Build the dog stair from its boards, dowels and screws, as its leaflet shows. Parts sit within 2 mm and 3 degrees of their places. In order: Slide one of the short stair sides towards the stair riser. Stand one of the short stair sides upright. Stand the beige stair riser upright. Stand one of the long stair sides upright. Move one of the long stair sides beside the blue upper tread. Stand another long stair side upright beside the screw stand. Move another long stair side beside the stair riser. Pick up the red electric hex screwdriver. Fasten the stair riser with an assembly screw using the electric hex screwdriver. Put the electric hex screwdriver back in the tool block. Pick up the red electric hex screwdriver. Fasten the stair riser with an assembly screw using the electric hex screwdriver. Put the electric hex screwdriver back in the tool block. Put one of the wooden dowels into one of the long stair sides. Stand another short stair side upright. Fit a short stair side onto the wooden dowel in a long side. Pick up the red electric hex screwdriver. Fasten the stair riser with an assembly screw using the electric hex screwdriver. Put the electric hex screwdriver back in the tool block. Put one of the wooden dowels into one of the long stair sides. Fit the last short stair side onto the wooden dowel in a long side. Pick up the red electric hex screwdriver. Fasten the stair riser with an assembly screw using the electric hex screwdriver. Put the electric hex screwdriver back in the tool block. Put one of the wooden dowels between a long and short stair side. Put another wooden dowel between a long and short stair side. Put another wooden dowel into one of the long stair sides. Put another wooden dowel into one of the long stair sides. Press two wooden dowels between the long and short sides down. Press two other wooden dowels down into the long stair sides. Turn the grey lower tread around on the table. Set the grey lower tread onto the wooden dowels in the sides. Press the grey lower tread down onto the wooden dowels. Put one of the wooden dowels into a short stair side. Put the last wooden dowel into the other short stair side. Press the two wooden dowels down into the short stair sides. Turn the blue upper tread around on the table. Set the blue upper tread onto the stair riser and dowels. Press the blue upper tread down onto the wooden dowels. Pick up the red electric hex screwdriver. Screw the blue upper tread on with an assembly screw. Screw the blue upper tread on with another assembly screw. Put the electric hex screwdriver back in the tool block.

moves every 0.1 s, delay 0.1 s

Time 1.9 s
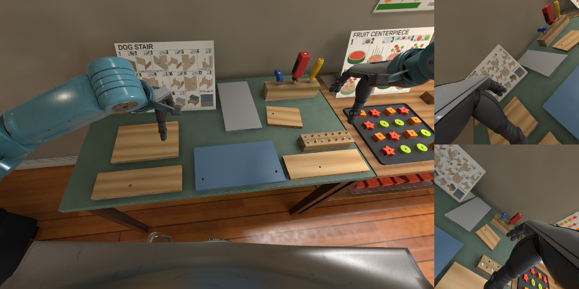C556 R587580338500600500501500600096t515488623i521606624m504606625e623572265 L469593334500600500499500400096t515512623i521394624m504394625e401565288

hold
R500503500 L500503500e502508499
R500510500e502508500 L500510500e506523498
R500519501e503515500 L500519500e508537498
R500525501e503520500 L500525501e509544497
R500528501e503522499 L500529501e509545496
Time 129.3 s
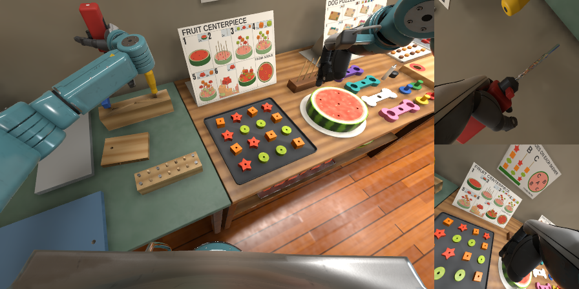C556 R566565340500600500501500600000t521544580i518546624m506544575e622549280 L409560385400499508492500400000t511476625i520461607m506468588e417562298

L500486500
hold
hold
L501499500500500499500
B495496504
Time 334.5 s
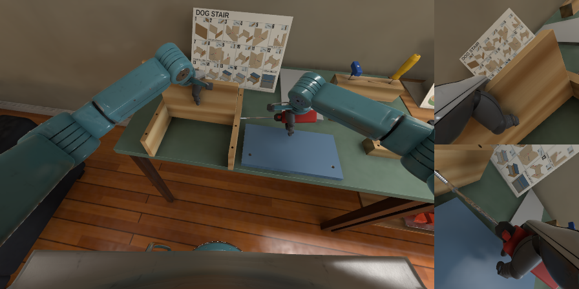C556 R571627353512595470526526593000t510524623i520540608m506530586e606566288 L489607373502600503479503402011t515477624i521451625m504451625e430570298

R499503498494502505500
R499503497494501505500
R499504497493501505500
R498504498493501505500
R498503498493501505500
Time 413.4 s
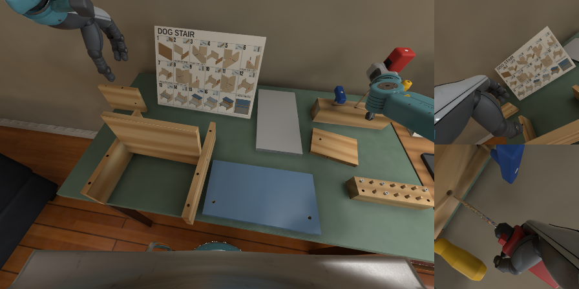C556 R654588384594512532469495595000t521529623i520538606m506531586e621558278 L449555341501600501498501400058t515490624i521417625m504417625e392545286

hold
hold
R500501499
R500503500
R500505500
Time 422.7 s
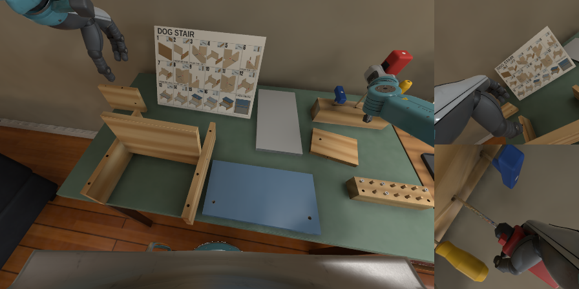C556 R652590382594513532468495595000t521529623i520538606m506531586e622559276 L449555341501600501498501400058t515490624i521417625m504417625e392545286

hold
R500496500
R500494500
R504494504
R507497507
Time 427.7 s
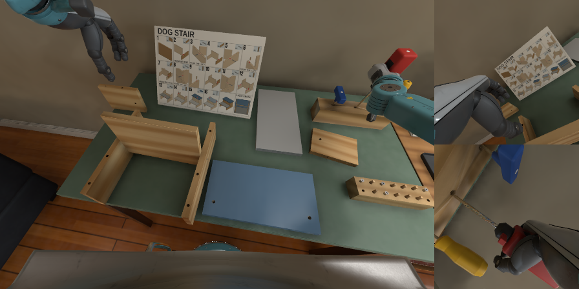C556 R654588382594512532468494595000t521529623i520538606m506531586e623559275 L449555341501600501498501400058t515490624i521417625m504417625e392545286

R500501500
R500503500
R499505500
R499505500
R500505500
R500506500
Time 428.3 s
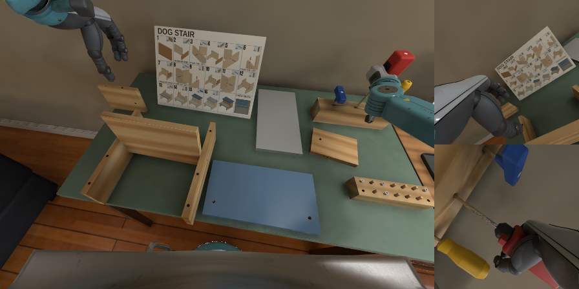C556 R654590382594512532468494595000t521529623i520538606m506531586e622560275 L449555341501600501498501400058t515490624i521417625m504417625e392545286

R500506500
R500499500
R500499500
hold
hold
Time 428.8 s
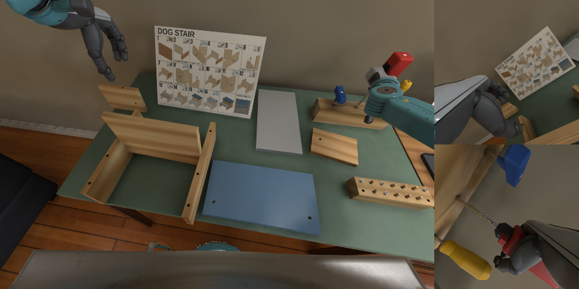C556 R654591382594513532468494595000t521529623i520538606m506531586e622560275 L449555341501600501498501400058t515490624i521417625m504417625e392545286

hold
hold
R500495500
R499491500
R500491500
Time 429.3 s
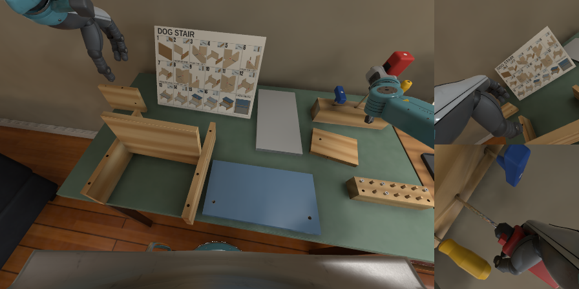C556 R654590382594512532468495595000t521529623i520538606m506531586e622560275 L449555341501600501498501400058t515490624i521417625m504417625e392545286

hold
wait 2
R499500500
R499500501
R499501502
R499501502
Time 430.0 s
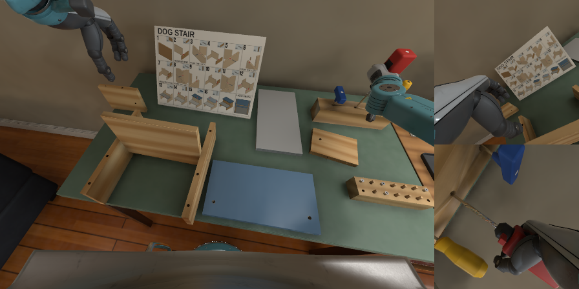C556 R654589382594512532468495595000t521529623i520538606m506531586e622560275 L449555341501600501498501400058t515490624i521417625m504417625e392545286

hold
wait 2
R500500500
R500501500
R500502500
R499502500
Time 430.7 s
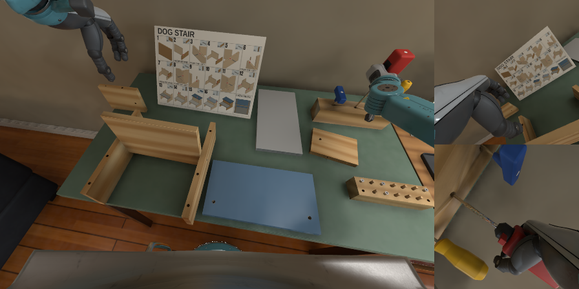C556 R654589383594512532468494595000t521529623i520538606m506531586e621560276 L449555341501600501498501400058t515490624i521417625m504417625e392545286

R499502500
R500502500
R500502500
R500502500
R500502500
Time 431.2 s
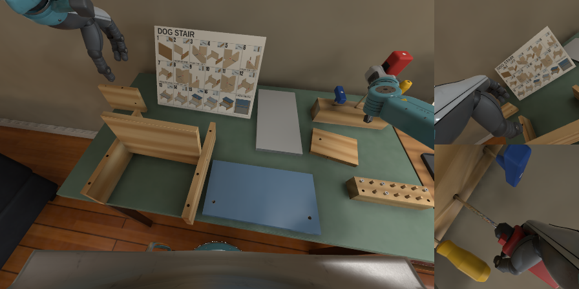C556 R654591383594512532468494595000t521529623i520538606m506531586e621561276 L449555341501600501498501400058t515490624i521417625m504417625e392545286

R500502500
R500502500
R500502499
R500501499
hold
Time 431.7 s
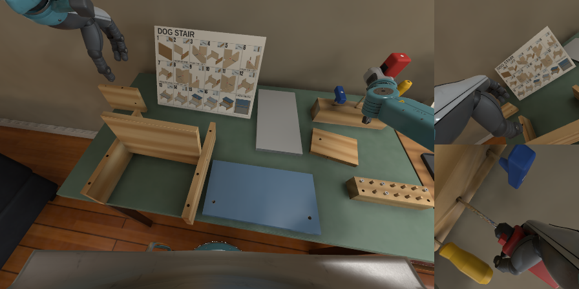C556 R653592383594512532468495595000t521529623i520538606m506531586e620562276 L449555341501600501498501400058t515490624i521417625m504417625e392545286

hold
R500501500
R500503500
R499505500
R499506500
R500506500
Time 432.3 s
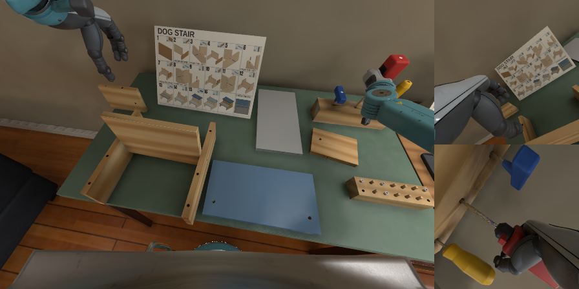C556 R654594383594512532468494595000t521529623i520538606m506531586e620562276 L449555341501600501498501400058t515490624i521417625m504417625e392545286

R500505500
R500505500
R499506500
R500504500
hold
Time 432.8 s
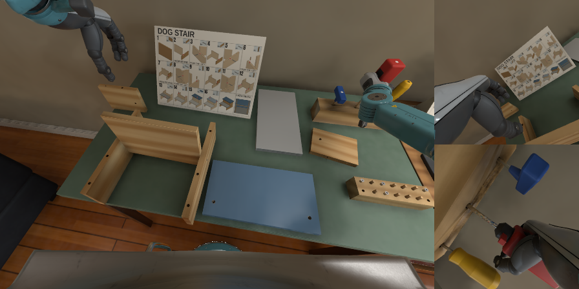C556 R653597383594512532468494595000t521529623i520538606m506531586e618564277 L449555341501600501498501400058t515490624i521417625m504417625e392545286

hold
hold
R499506500
R499512499
R499515499
R500513500
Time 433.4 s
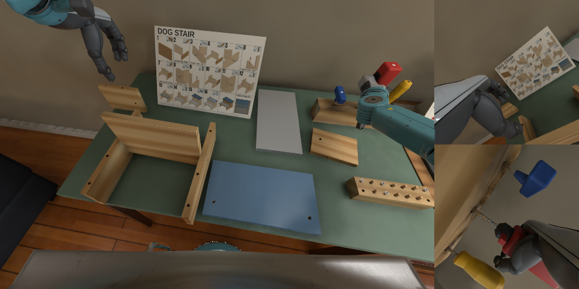C556 R653600383594512532468494595000t521529623i520538606m506531586e617565278 L449555341501600501498501400058t515490624i521417625m504417625e392545286

R500512500
R500510500
hold
hold
hold
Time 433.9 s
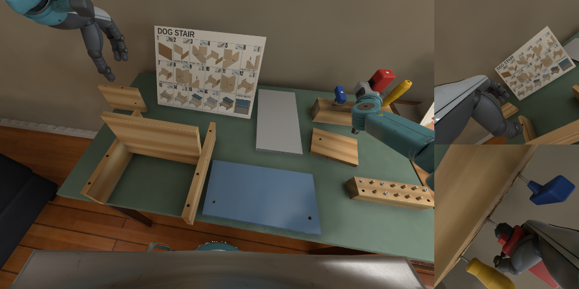C556 R654606383594512532468494595000t521529623i520538606m506531586e614568279 L449555341501600501498501400058t515490624i521417625m504417625e392545286

R500500500500500500500t502509498i500497498m500497493
Rt499500500i500499500m500499500
Rt500499500i500501500m500501500
Rt500499500i500501500
Ri500501500m500502499
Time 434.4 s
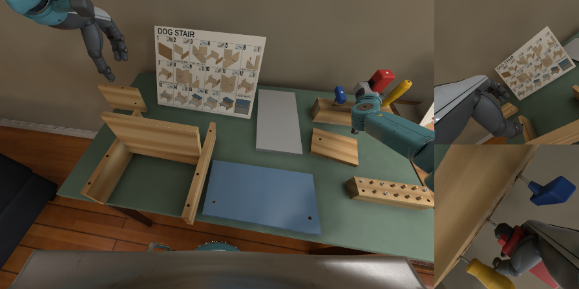C556 R653606383594512532468494595000t520525623i520540608m506532588e614568279 L449555341501600501498501400058t515490624i521417625m504417625e392545286

Rt500499500i500503502m500503502
Rt498488502i500522512m499523524
Rt496480502i500541516m499547534
R497499499t496479501i501548512m499548529
R494498498t495485499i501535504m500527511
R494496498t498499500i501507501m500509503
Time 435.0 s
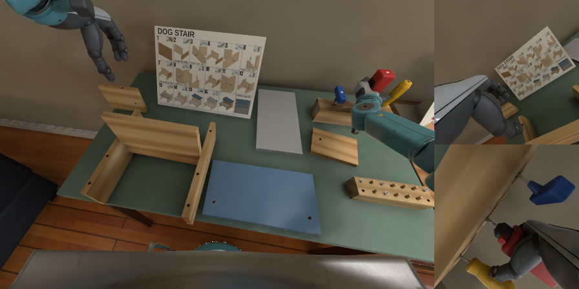C556 R653605383594512532468494595055t517507625i520579625m504573622e614568279 L449555341501600501498501400058t515490624i521417625m504417625e392545286

R497493499t499506500i500493501
R500491499t500508500i500490501m500501501
R500491500t500506500
R500494500m500501500
hold
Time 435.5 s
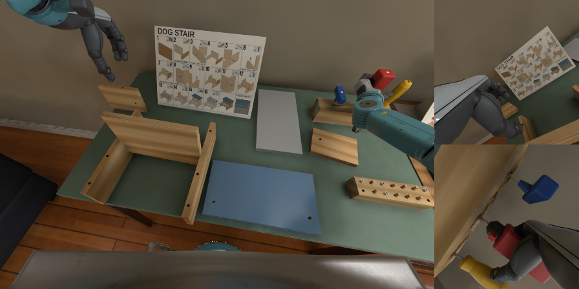C556 R652602382594512532468494595059t515509624i521584626m504582625e617567277 L449555341501600501498501400058t515490624i521417625m504417625e392545286

hold
hold
R500488500
R500474500
R500462500
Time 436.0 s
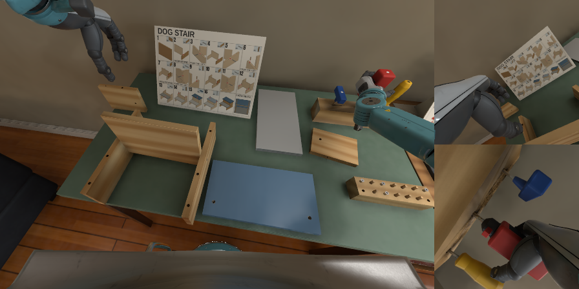C556 R652596382594512532468494595058t515510625i521583626m504583625e619564276 L449555341501600501498501400058t515490624i521417625m504417625e392545286

R500457500e514478495
R500457501
R500461500
R500468500
R501475500
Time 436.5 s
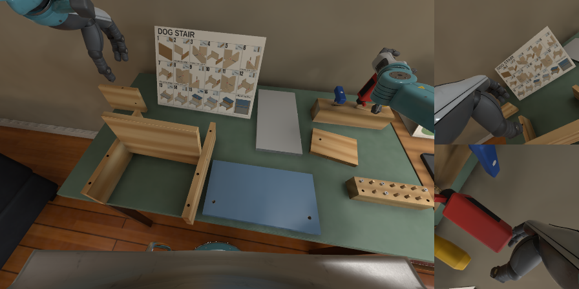C556 R652578382594512532468495595058t515510625i521583626m504583625e624556274 L449555341501600501498501400058t515490624i521417625m504417625e392545286

R500486500
hold
hold
hold
B496500497
B484498490
